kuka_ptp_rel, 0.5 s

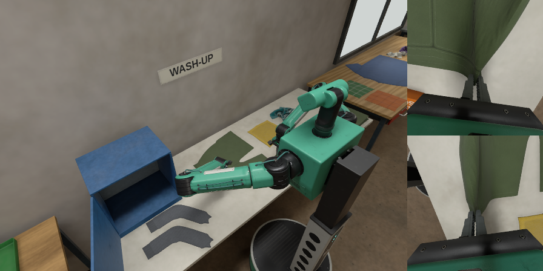R joints 83 45 -118 132 -117 69 3, 366 -174 137, 0 1 -100, 100 0 0, 4. L joints 78 54 -116 115 -115 62 -21, 447 271 74, 0 0 -100, -100 1 0, 8. Torso joints 768. Base. Camera -308 831 1326, 64 -40 -65, -58 -81 -8

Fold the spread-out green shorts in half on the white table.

R: PTP_REL {A1 7.64, A2 -0.32, A3 4.31, A4 -6.77, A5 13.74, A6 1.38, A7 -10.49}
R: GRIP(1.5)
L: PTP_REL {A1 3.84, A2 -0.95, A3 1.25, A4 -2.37, A5 5.77, A6 1.87, A7 -3.81}
L: GRIP(4.8)
